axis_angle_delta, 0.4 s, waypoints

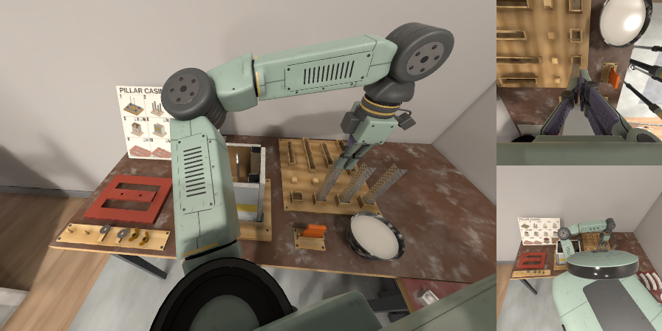R 452 -358 212, 0 0 -100, -93 37 0, 1. Base. Head -17 47. Camera 232 -24 529, 65 -20 -73, -30 -95 0

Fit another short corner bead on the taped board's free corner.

position: -0.2 0.8 5.3; rotation: -0.02 0.00 1.00 5.7; gripper: 0.0
base: 0.0 0.0 0.0
